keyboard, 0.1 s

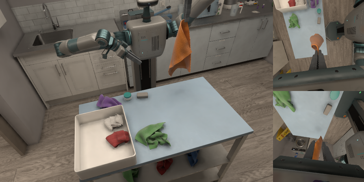R -31 570 931, 68 71 18, -26 1 97, 30. L 254 366 1007, 0 100 -1, -26 1 97, 3. Base. Camera 1761, -5 66 75, 100 7 0

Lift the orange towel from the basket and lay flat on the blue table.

L> x1
